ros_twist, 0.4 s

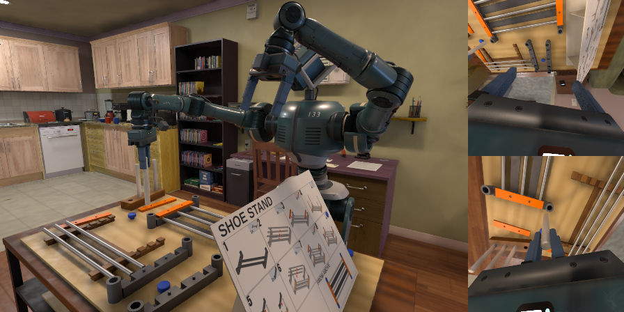R 592 -327 228, -1 0 -100, 87 50 0, 16. L 557 100 420, 29 -18 -94, 35 93 -7, 110. Base. Camera 1092 443 436, -77 -60 -20, -62 79 0

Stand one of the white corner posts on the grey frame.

right_twist: {linear: {x: 0.010, y: 0.041, z: -0.039}, angular: {x: 0.01, y: -0.01, z: 0.06}}
right_gripper: {position: 0.000}
left_twist: {linear: {x: 0.000, y: 0.000, z: 0.000}, angular: {x: 0.00, y: 0.00, z: 0.00}}
left_gripper: {position: 0.110}
cmd_vel: {linear: {x: 0.000, y: 0.000}, angular: {z: 0.000}}
